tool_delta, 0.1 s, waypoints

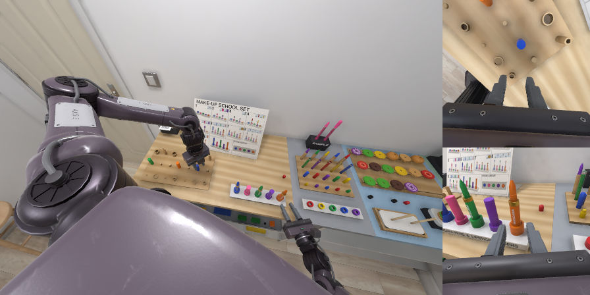R 300 703 191, -16 22 96, 99 0 17, 33. L -110 632 368, 0 100 -1, 81 0 59, 32. Base. Head 34 53. Camera 768, 0 80 60, 100 0 0

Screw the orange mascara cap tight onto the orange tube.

R500500500500500500500 L566462517500500481500 B500500500 E498500
